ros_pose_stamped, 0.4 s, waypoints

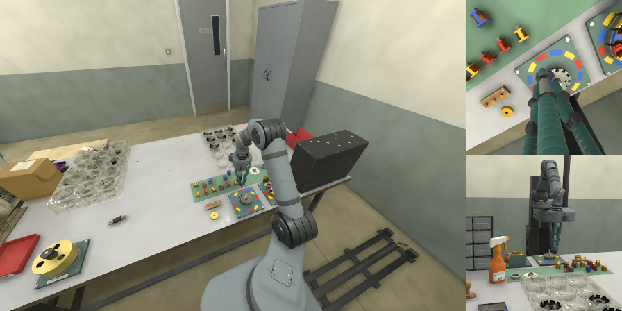R 562 -127 122, 1 -1 -100, 18 -98 1, 22. Base. Camera 19 137 820, 71 -28 -64, -37 -93 0
pose: {position: {x: 0.5624, y: -0.1265, z: 0.1222}, orientation: {x: 0.996, y: 0.090, z: 0.006, w: 0.003}}
gripper: {position: 0.0224}
base: {forward: 0.0000, left: 0.0000, turn_left: 0.000}

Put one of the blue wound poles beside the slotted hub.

pose: {position: {x: 0.4853, y: -0.1712, z: 0.1140}, orientation: {x: 0.971, y: 0.239, z: -0.002, w: 0.001}}
gripper: {position: 0.0000}
